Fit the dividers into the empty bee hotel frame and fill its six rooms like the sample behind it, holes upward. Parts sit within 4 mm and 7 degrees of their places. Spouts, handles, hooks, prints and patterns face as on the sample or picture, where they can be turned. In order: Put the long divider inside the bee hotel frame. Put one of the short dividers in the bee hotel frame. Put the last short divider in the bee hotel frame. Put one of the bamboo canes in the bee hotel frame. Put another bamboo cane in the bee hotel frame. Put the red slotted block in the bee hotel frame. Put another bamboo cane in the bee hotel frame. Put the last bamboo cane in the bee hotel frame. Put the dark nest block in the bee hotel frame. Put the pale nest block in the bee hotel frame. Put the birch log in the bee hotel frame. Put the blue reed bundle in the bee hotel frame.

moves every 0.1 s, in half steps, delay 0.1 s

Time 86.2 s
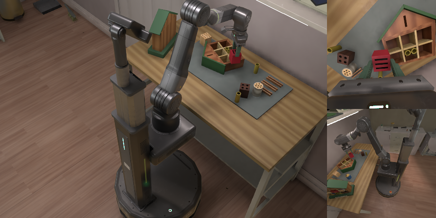C549 R598807629500600499483501599050e534709574

R444500591503474500500
R448506583502478499500
R456514570500484500500
R472520547501490502500
R486522522
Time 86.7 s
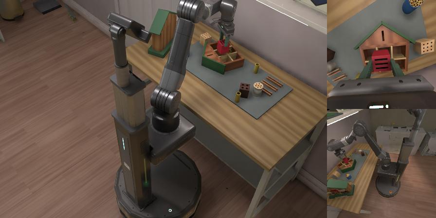C549 R585809651500600499464501593050e530713585

R495516503
hold
R500500497
hold
hold
hold
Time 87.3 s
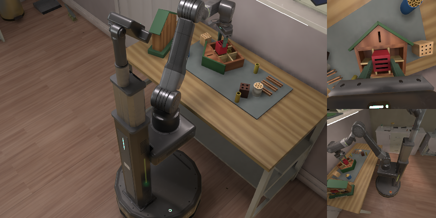C549 R584812652500600500463500593050e530714588

hold
R501498494
hold
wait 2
R499508498
R499518498501500502500
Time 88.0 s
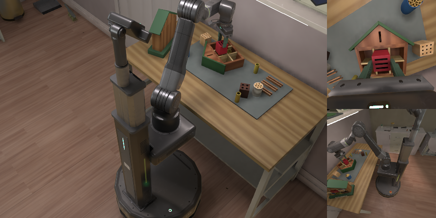C549 R584812652500600500463500593050e531714587

R499530498
R500540497
R499548498
R499548498
R499536498
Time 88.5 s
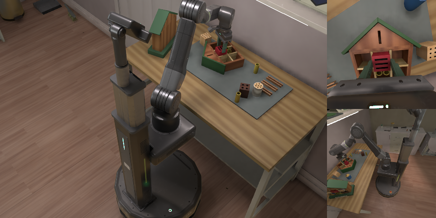C549 R584824652499600500463499593050e533717592

R500522497
R500510497
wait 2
R499500498500500500510
R499500498500500500505
hold
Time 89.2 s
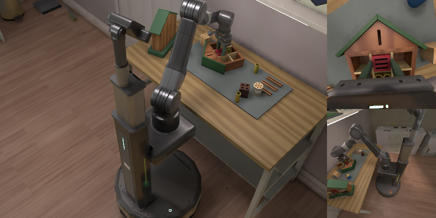C549 R584827652499600501463499593050e534718593

hold
R499488496
R501468492
R505460469
R512468433
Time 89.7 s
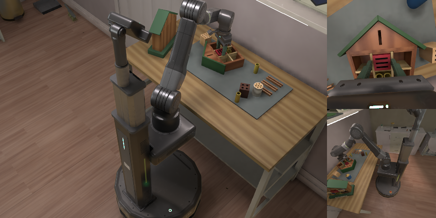C549 R584823651499600501463499593055e533716589

R515482406500498500481
R519492394
R519500391
R519502391499500498500
R517502393
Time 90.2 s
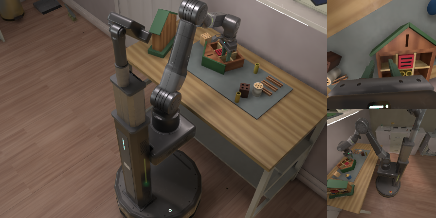C549 R589821628499600501462499593036e532709577

R517502393
R517504393
R517502393499498498500
R517502393
R519502391
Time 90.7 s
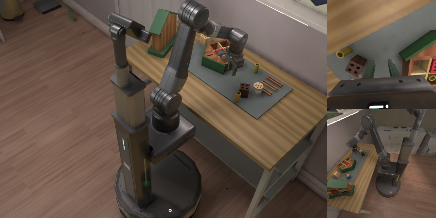C549 R594822599500600501462499592036e531705563

R518502397
R517502405
R512502423
R508502445
R504500468
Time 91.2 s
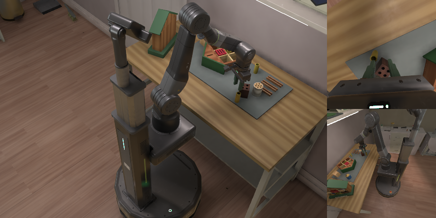C549 R599823572500600501461499592036e532703552

R503500483
R500500493
hold
hold
hold
hold
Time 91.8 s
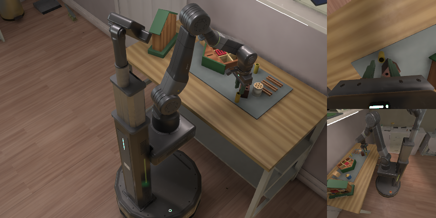C549 R599823568500600500461500592036e532703552

hold
R498500501
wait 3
R501514502
R501528502
R501532502
R500524500
R499514498
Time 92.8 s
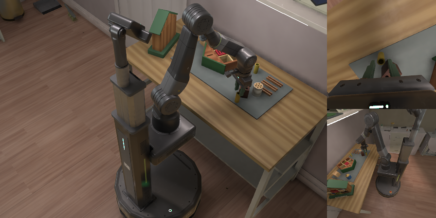C549 R600828569500600500461500592036e535704554

hold
hold
hold
R498498501500498500483
hold
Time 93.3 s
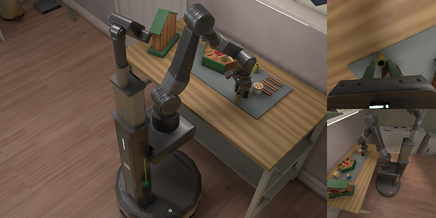C549 R600829569500600500461500592036e537704554

R500500500500500500500
R499500498
hold
hold
R497488500500500500495
R497468500
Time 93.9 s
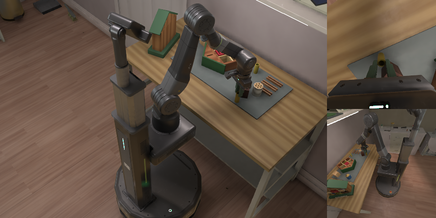C549 R600829569500600500461500592024e537704554

R498442501
R500418503
R501412522
R501426553
R503452584
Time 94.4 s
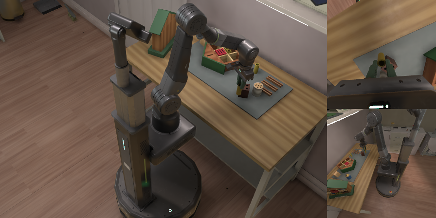C549 R600813571500600500461500592024e527701550

R504478600
R503494605500502500500
R503498608
R503500608
R503500605
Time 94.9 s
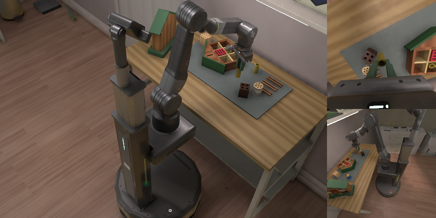C549 R601807597500600499462501592024e529703559

R505500604
R503500605
R503500605
R503498605
R503498605502502499500
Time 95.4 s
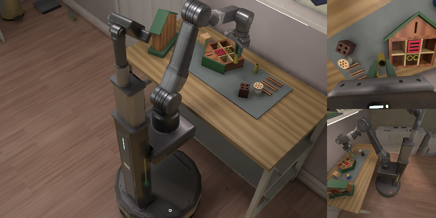C549 R602807626500600499462501592024e536710574

R502500604
R502504594
R503510581
R503514557
R501516529
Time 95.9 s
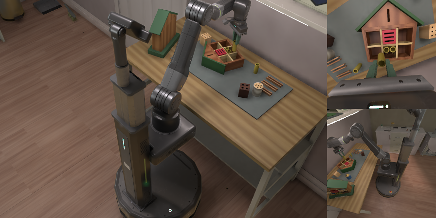C549 R603809654500600499462501593024e541721593

R500512510
hold
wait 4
R499498496
hold
hold
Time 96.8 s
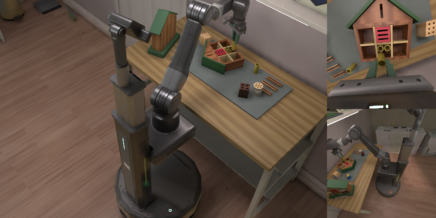C549 R603811656500600500462500593024e541722594

R500498497
hold
hold
R499500498503500500500
R499502498506500501500
R500506497
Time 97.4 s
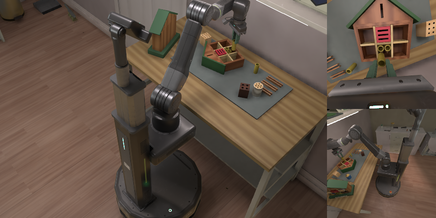C549 R603811656500600501462499593024e541722594

R500512497
R499522498
R499528498
R499536498
R499556498
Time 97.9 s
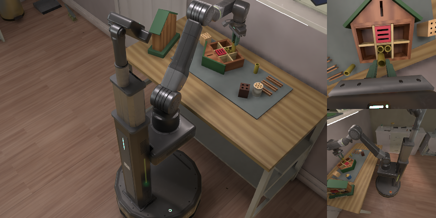C549 R603814657501600503462498593024e542722594

R499572496
R499584491
R504502502500500500500 B500500500
R506498498
hold
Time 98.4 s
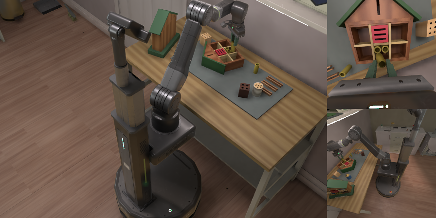C549 R603815659502600505462496592024e542723595

hold
hold
R498496497500500500494
hold
hold
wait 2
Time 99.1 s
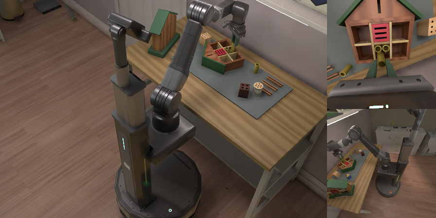C549 R604817658501600504462496592024e542723595

hold
R499498496503500498500
R498498494505500494500
R499498491507502493500
R497498492507502493500
R498498494507500495500
R497498495505500497500
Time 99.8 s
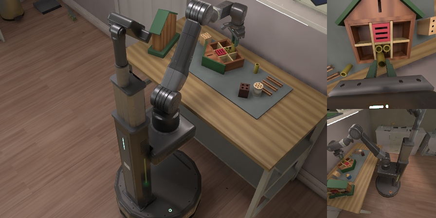C549 R603816657506599509462494592024e540720592

hold
hold
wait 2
R500500497
R500504497
R500508497
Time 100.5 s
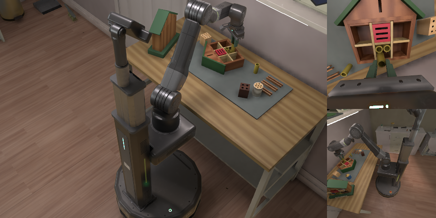C549 R603817657508599511462493592024e539719591

R500510497
R502510496
R500510497
R500510497
R499510498
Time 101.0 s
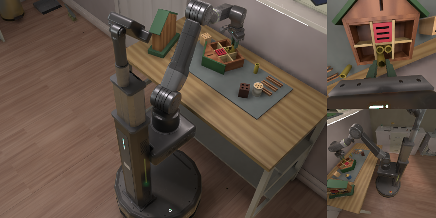C549 R604819656507599511462493592024e540720592

R499510498
R499510498
R499510498
R499510498
R499510498
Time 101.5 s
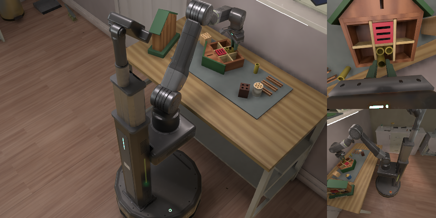C549 R604823656507599511462493592024e541721593

R499508498
R499508498
R499510498
R499512498
R500510497
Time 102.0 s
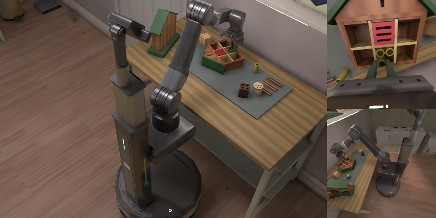C549 R604825656508599511462493592024e541722594

hold
hold
R499498498500500500510
R499498498500500500505
hold
hold
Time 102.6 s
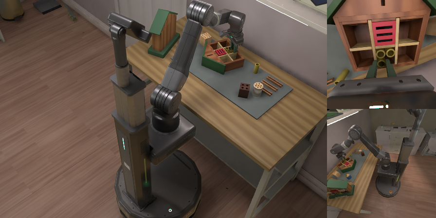C549 R604827656507599511462493592030e542722594

hold
hold
hold
R500486497
R505468494500498500500
R523464477498494501500
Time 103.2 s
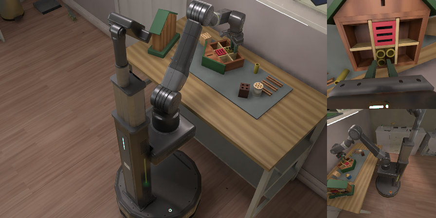C549 R604826656507599511462493592029e542722594

R546474453495488503510
R564488438493484505500
R572498432492480503500
R573504430491480504500
R573506430491480504500
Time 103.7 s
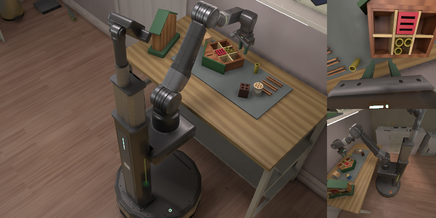C549 R617821644504600507452496587039e548722589

R567506436492482503500
R558504443494486502500
R541502457496490501500
R527502472496494501500
R516500484
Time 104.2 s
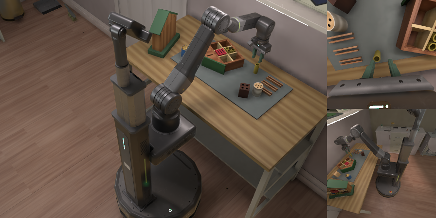C549 R633822629500600501439499579039e559727586

R509498491
hold
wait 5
R498498501
hold
R497500500
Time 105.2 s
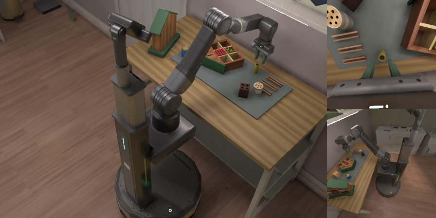C549 R636823627500600500439500579039e561728585

hold
hold
R498508501
R495524503
R495532503
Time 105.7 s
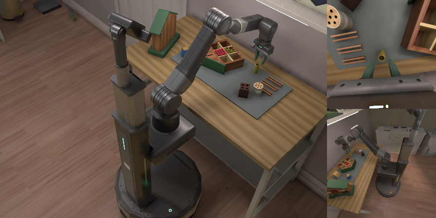C549 R636824627500600500439500579039e561728586

R497528502
R498516501
hold
hold
R499498498500500500481
hold
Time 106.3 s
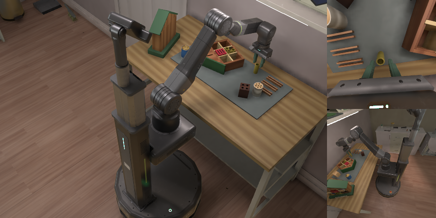C549 R635829628500600500439500579039e562730587

hold
hold
hold
R499484498
R499464498502500499495
R494438502502496499500
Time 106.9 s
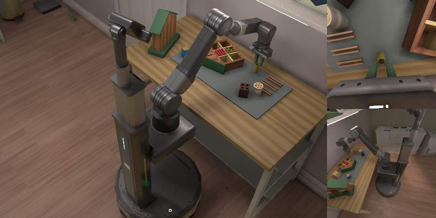C549 R635827627500600500439500579024e561729586

R490418507500494500500
R477416523500486500500
R458428541500478500500
R441452558500472500500
R433476569500472500500
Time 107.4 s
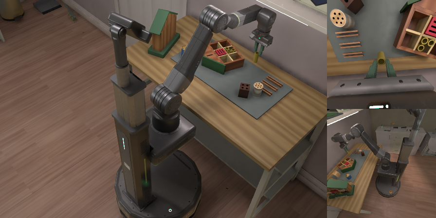C549 R629808634500600500429500570024e553723586

R429492574500472500500
R428496575500472500500
R428498572500472500500
R430500571500472500500
R440506561501476502500
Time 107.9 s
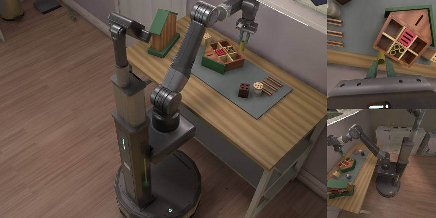C549 R610807654501600500413501549024e544723594

R453512548501484502500
R471516528500490500500
R483516514
R493510505
hold
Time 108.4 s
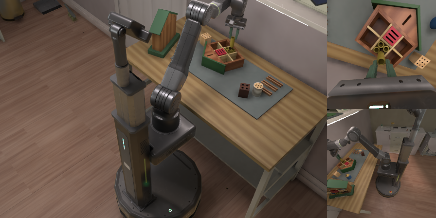C549 R601810664500600500408501539024e541725598

hold
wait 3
R502498496
hold
hold
hold
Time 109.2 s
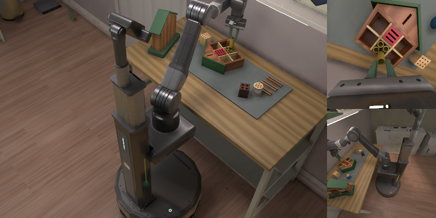C549 R601811664500600500408500539024e541725598

R499502498502500503500
R499502498505500507500
R499502498
hold
hold
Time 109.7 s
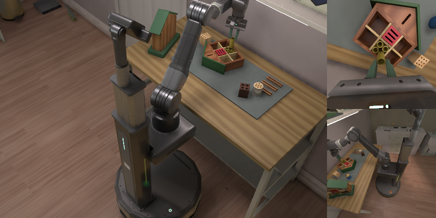C549 R601811664497600502408497539024e542725598

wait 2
R499500498
R499502498
R499506498
R499508498
R499510498
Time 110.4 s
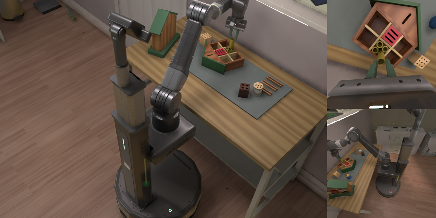C549 R601812664497600502408497539024e542725598

R499510498
R500510497
R500506497
hold
R499500498
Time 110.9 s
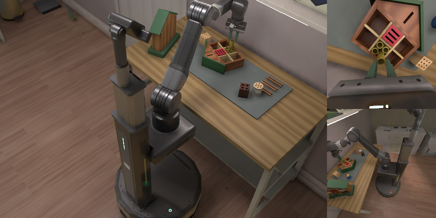C549 R601815664497600502408497539024e543726599

hold
hold
R499516498
R499536498
R499546498
R499544498
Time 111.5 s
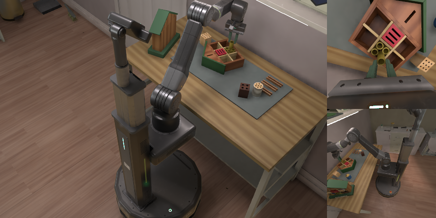C549 R601819664497600501408497539024e543727600

R499534498
R499522498
R500510497
hold
hold
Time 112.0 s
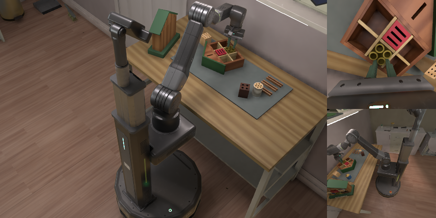C549 R601827664497600501408497539024e544730602

R499498498500500500510
R499498498500500500505
hold
hold
hold
